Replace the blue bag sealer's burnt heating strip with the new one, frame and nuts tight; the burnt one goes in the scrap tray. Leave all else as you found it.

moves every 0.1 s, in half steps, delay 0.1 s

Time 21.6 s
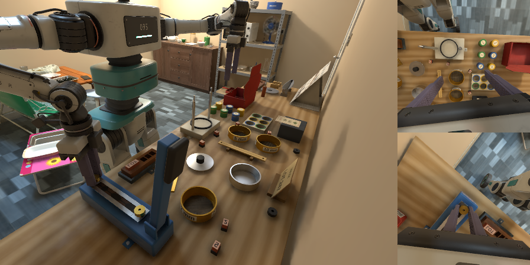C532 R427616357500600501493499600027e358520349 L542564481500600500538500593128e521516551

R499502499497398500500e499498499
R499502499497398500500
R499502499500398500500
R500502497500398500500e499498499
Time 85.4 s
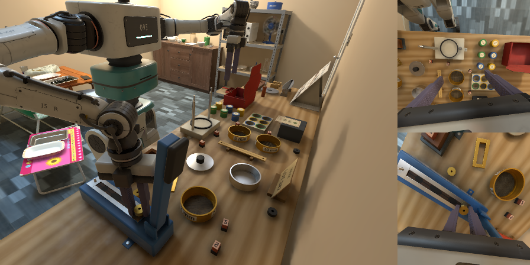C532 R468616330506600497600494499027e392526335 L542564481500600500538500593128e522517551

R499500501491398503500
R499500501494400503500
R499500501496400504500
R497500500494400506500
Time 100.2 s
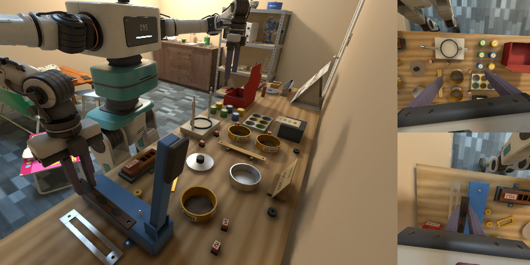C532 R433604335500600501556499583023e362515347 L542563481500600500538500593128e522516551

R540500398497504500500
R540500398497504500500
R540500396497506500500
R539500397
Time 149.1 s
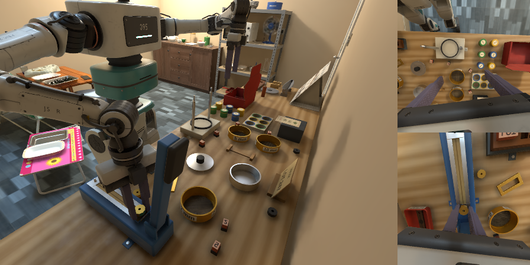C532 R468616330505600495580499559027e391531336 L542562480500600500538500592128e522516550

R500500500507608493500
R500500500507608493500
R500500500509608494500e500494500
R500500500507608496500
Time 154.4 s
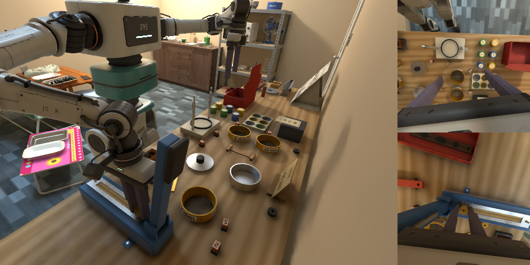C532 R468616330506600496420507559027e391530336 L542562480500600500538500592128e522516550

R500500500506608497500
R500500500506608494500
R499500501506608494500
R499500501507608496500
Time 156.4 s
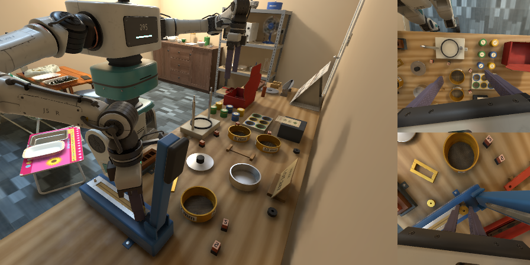C532 R468616330505600497526495404027e391531336 L542562480500600500538500592128e522516550

hold
hold
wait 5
R500498500500500500510
hold
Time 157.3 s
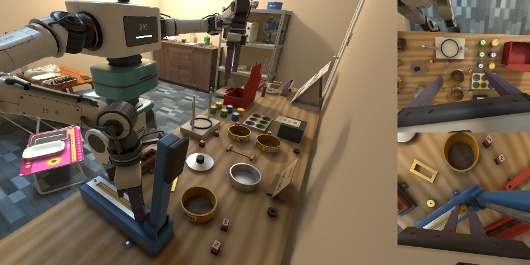C532 R468616330506600497526495404027e391531336 L542562480500600500538500592128e522516550

hold
hold
hold
hold
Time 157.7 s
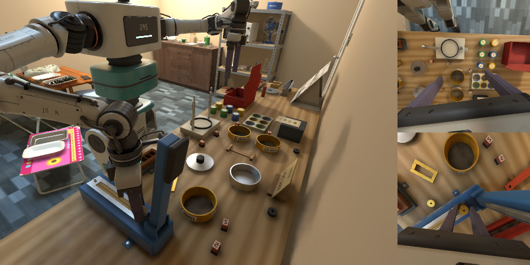C532 R468616330506600497526495404037e391531336 L542562480500600500538500592128e522516550

R500500500497476500500
R500500500496432501500
R499500501496402504500
R499500499494394506500e503494500
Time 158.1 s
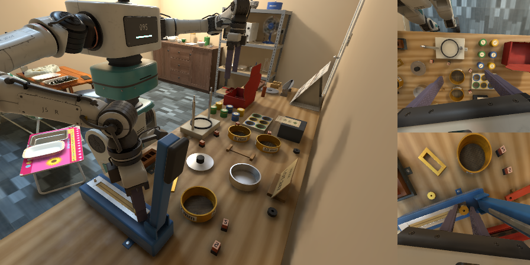C532 R468616330506600496557494418037e391531336 L542562480500600500538500592128e522516550

R500500500493392504500
R500500500493392504500
R500500500493392504500
R500500500494392503500
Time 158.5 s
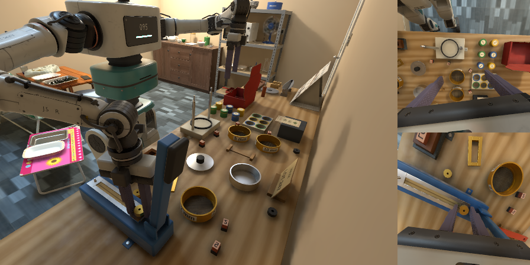C532 R468616330506600496599494487037e391531336 L542562480500600500538500592128e522516550

R500500500496392504500
R500500500494392506500
R500500500493392504500
R500500500493392504500
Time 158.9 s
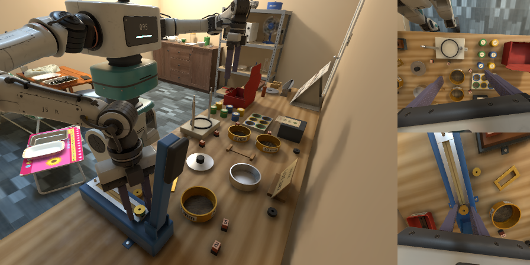C532 R468616330506600496576498565037e391531336 L542562480500600500538500592128e522516550

R500500500493392504500e501492499
R500500500493392504500
R500500500493392504500
R499500499493392504500
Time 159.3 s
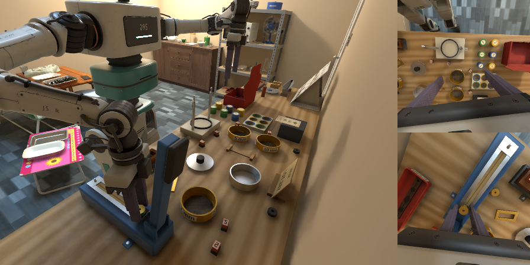C532 R468616330506600496503504600037e391530336 L542562480500600500538500592128e522516550

R500500500494394503500
R500500500496394504500
R500500500493392504500
R500500500493392504500
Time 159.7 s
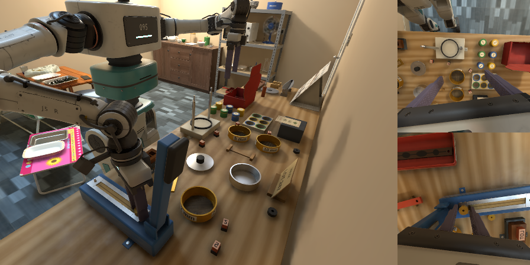C532 R468616330506600496429507570037e391530336 L542562480500600500538500592128e522516550

R500500500493392504500
R500500500493392504500
R500500500494416503500
R500500500499462501500
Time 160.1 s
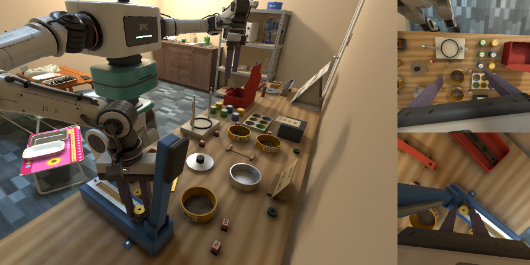C532 R468616330506600496400506497037e391530336 L542562480500600500538500592128e522516550

R500500500500492500500
hold
R500500500500500500500
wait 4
R501502499
hold
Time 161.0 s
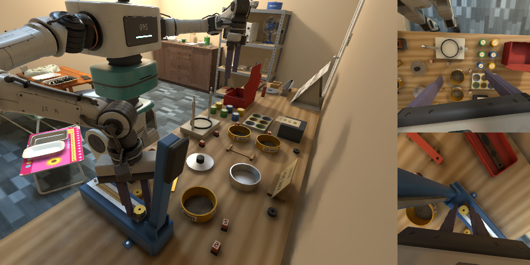C532 R468616330506600496401505487037e391530336 L542562480500600500538500592128e522516550

hold
hold
R499500501500500500486
hold
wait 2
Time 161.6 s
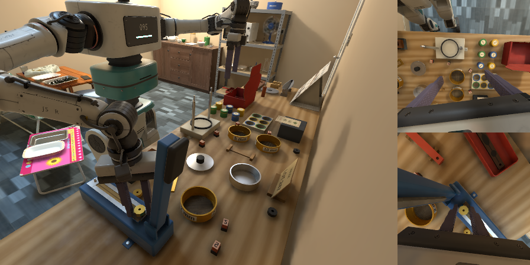C532 R468616330506600496401505487037e391530336 L542562480500600500538500592128e522516550

hold
hold
R500500500501524499500
R500500500503568497500e503494500
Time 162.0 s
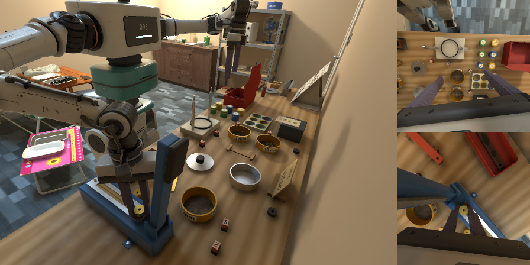C532 R468616330506600496401505490028e391530336 L542562480500600500538500592128e522516550

R500500500504598496500
R499500499506608494500
R499500499506608494500
R500500500507608496500
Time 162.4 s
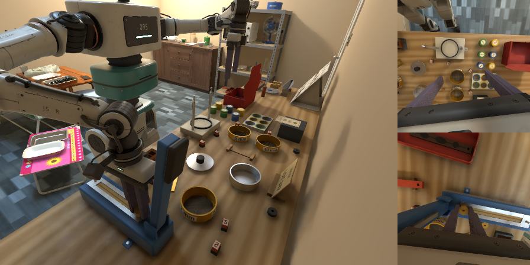C532 R468616330506600496420507559027e391530336 L542562480500600500538500592128e522516550

R500500500507608496500
R500500500507608496500
R500500500506608497500
R500500500506608497500
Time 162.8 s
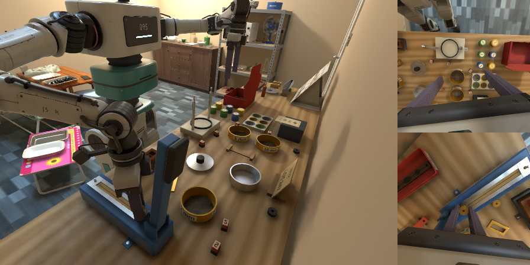C532 R468616330506600496490504599027e391530336 L542562480500600500538500592128e522516550

R500500500506608494500
R500498500506608494500e499492499
R500498500507608496500
R500498500507608496500 L500500500
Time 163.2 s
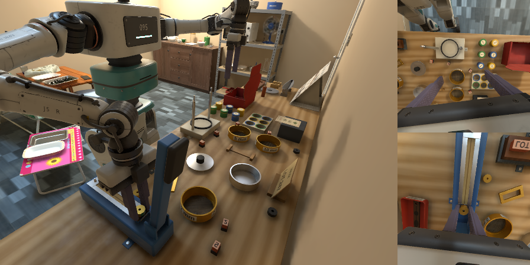C532 R468616330506600495566500575027e391530336 L542562480500600500538500592128e522516550

R500500500509608494500
R500500500507608493500
R500500500506608494500
R500500500506608494500
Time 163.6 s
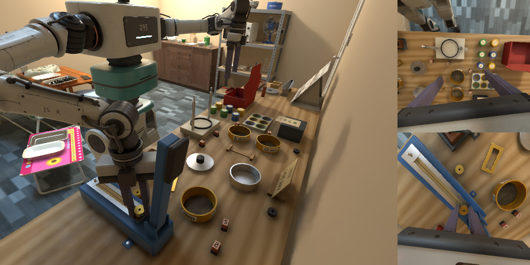C532 R468616330505600496600495501027e392531336 L542562480500600500538500592128e522516550

R500500500507608493500
R500500500507608493500
R500500500506608494500
R500498500506608494500
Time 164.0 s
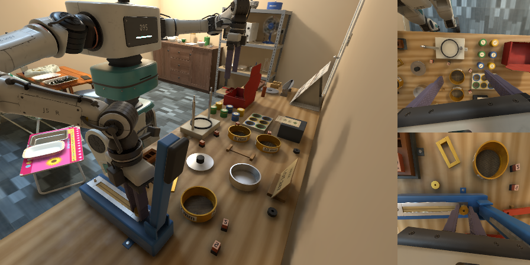C532 R468616330506600497568494427027e391531336 L542562480500600500538500592128e522516550

R500498500504584496500
R500498500501540499500
hold
R500498500500500500500
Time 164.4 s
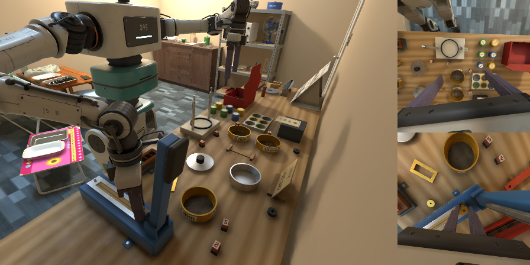C532 R468616330506600496526495404027e391532336 L542562480500600500538500592128e522516550

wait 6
R500498500500500500510
hold
hold
hold
hold
